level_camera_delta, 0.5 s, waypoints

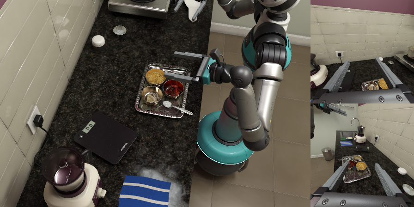R 172 955 1155, -51 36 -78, -84 -1 54, 80. L 95 829 741, -88 25 40, 38 -13 92, 80. Camera 2081, 4 82 57, 100 -4 0

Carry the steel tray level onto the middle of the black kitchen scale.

R494498487493499500500
